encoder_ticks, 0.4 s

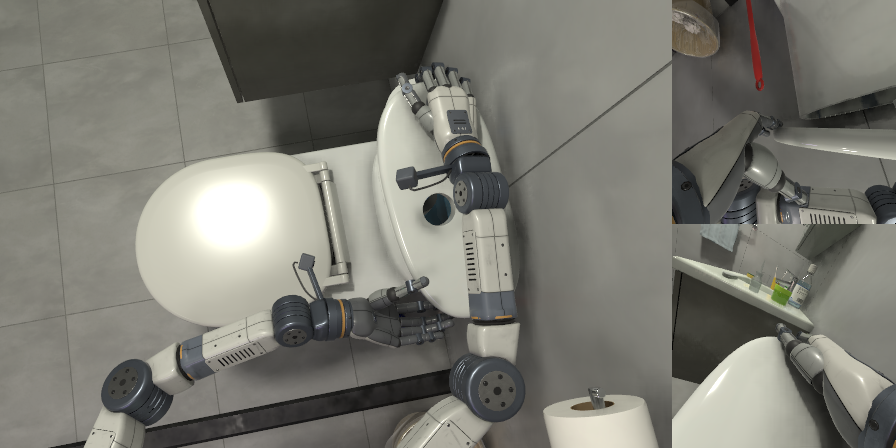R joints 89 59 -83 53 98 -31 0, 655 -430 746, 47 15 -87, 88 -17 44, 0, tips 64 96 80, 23 81 105, 5 84 111, -14 78 105, -32 69 91. L joints 62 -17 -74 70 94 -29 164, 346 -384 751, 11 -92 38, 36 40 84, 96, tips 15 12 123, 22 -109 123, 3 -115 123, -13 -107 122, -28 -104 102. Torso joints 246. Camera 330 -210 1583, 18 -5 -98, -18 -98 2
3064,2723,1107,2655,3166,1692,2042,0,64,96,80,23,81,105,5,84,111,-14,78,105,-32,69,91,2752,1854,1202,2843,3119,1719,3915,96,15,12,123,22,-109,123,3,-115,123,-13,-107,122,-28,-104,102,246

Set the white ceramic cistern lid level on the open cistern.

3061,2746,1084,2692,3114,1735,2121,0,62,96,81,22,69,97,5,83,111,-13,78,105,-31,63,88,2770,1866,1184,2839,3144,1758,3898,92,15,12,123,22,-105,124,11,-73,124,-13,-107,122,-28,-104,102,246
